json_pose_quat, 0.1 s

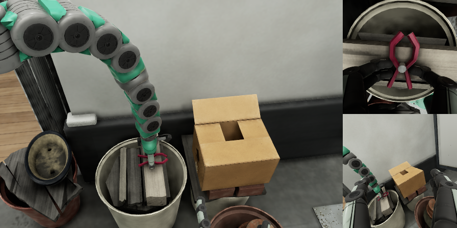R 654 -226 765, 60 80 -9, 75 -60 -29, 126, tips 0 -75 146, 12 74 147, -12 74 147. L 607 215 420, 0 0 -100, -23 -97 0, 29, tips 0 25 129, 12 -21 130, -12 -21 130. Camera 425 -432 1373, 27 64 -72, 92 -38 0
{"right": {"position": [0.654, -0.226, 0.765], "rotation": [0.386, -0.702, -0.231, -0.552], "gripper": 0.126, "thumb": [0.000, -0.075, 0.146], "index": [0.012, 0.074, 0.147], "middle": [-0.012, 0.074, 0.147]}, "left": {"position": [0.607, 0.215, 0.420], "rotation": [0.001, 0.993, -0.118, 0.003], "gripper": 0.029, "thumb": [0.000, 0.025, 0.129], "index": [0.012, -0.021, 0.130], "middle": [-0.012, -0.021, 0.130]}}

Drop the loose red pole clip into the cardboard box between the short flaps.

{"left": {"position": [0.607, 0.215, 0.430], "gripper": 0.014, "thumb": [0.000, 0.020, 0.128], "index": [0.012, -0.017, 0.129], "middle": [-0.012, -0.017, 0.129]}}
